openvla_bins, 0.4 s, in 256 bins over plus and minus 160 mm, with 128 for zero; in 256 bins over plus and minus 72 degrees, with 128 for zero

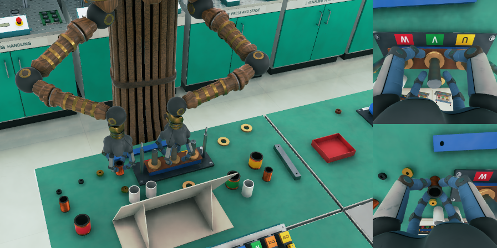R -297 181 1929, -6 75 65, 93 28 -25, 33, tips 0 -27 178, 27 0 178, 0 26 178, -26 0 178. L -56 141 1976, -6 75 65, 37 -59 72, 73, tips 0 46 179, 46 0 178, 0 -46 179, -46 0 178. Base. Camera 1478, 6 -76 -65

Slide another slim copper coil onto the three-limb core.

136 73 88 128 128 128 24 128 129 127 126 128 126 128 125 127 131 129 127 133 80 86 128 124 125 94 128 128 128 127 128 128 128 129 128 129 128 128 128 128 128
